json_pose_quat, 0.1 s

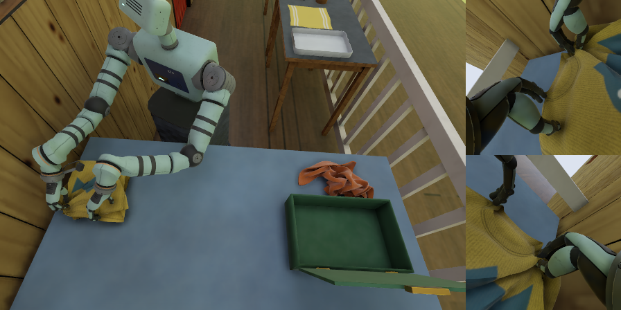R 721 -45 858, 0 0 -100, 95 31 0, 0, tips 12 39 101, 18 46 104, 3 49 104. L 673 92 868, 0 0 -100, -99 11 0, 48, tips 13 -9 104, 18 -70 105, 4 -70 106. Base. Camera 719 592 1697, -49 -21 -85, -47 88 5
{"right": {"position": [0.721, -0.045, 0.858], "rotation": [0.000, -0.589, -0.808, -0.002], "gripper": 0.000, "thumb": [0.012, 0.039, 0.101], "index": [0.018, 0.046, 0.104], "middle": [0.003, 0.049, 0.104]}, "left": {"position": [0.673, 0.092, 0.868], "rotation": [0.001, -0.667, 0.745, -0.001], "gripper": 0.048, "thumb": [0.013, -0.009, 0.104], "index": [0.018, -0.070, 0.105], "middle": [0.004, -0.070, 0.106]}, "base": [0.000, 0.000, 0.000]}

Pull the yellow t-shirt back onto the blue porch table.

{"right": {"position": [0.721, -0.046, 0.855], "rotation": [0.002, -0.589, -0.808, -0.001], "thumb": [0.018, 0.067, 0.082], "index": [0.017, 0.025, 0.092], "middle": [0.004, 0.037, 0.098]}, "left": {"position": [0.674, 0.091, 0.861], "gripper": 0.049, "index": [0.018, -0.070, 0.106], "middle": [0.004, -0.069, 0.106]}}
